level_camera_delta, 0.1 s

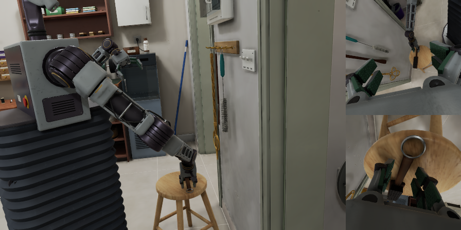R 16 729 1358, -4 88 47, -100 -1 -6, 52. L -237 130 1546, 56 66 -50, -83 39 -41, 112. Camera 1210, -2 25 97, 100 9 0

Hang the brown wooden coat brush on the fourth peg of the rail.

R499506502500500500500 L500500500500500500500
